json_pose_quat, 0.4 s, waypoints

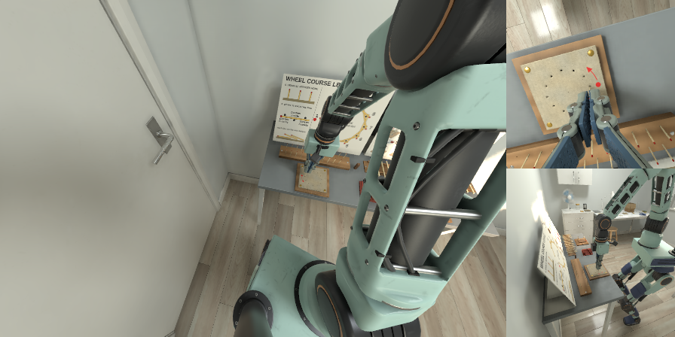R 414 147 75, 0 0 -100, -27 96 -1, 1. Camera -19 168 647, 48 26 -84, 47 -88 0
{"arm": {"position": [0.414, 0.147, 0.075], "rotation": [0.001, -0.135, 0.991, -0.003], "gripper": 0.001}}

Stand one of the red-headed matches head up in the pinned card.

{"arm": {"position": [0.414, 0.147, 0.071], "gripper": 0.000}}
